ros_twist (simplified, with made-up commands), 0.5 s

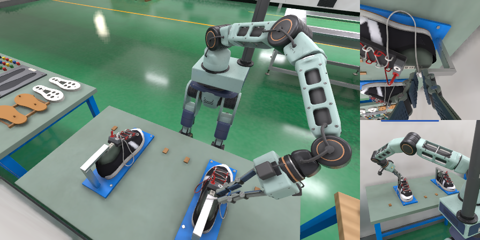R 640 238 180, 34 -61 -71, 87 49 0, 12. Base. Camera 892 206 698, -64 -30 -71, -44 90 2

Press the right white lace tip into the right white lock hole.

twist: {linear: {x: 0.002, y: -0.007, z: -0.015}, angular: {x: 0.00, y: 0.00, z: 0.00}}
gripper: {position: 0.012}
cmd_vel: {linear: {x: 0.000, y: 0.000}, angular: {z: 0.000}}
